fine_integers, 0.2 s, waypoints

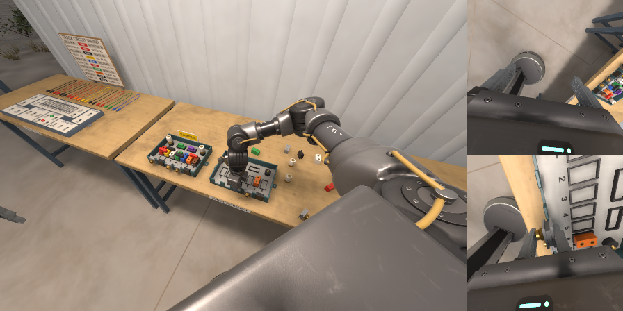R 468 -244 80, 0 -1 -100, 64 -77 1, 32. L 430 371 373, 0 0 -100, 84 -54 0, 110. Base. Head -28 49. Camera 119 -37 756, 58 -31 -75, -48 -88 0
46751,-24400,7956,29473,10677,41,3150,43005,37078,37264,27570,15060,-4,11000,0,0,0,-4973,8511

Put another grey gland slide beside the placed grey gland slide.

46718,-24483,7542,29476,10678,43,38,42989,37039,37279,27573,15060,1,11000,-4,-1,4,-4971,8511
